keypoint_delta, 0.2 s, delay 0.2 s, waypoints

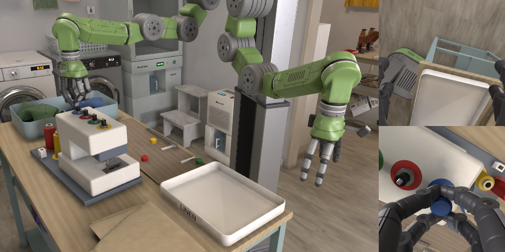R -393 377 1091, 0 100 0, -95 0 31, 0, tips 19 -7 146, 18 5 146, -18 5 146, -18 -6 145. L 349 424 737, 0 100 0, -61 0 -79, 126, tips 18 74 147, 18 -74 147, -18 -74 147, -18 74 147. Base. Camera 1422, 1 39 92, 100 -1 0

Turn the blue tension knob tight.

R501500500492500489507500510t500510495i500486493m500484493r500514494 L501500500498500500500501499 B500501500
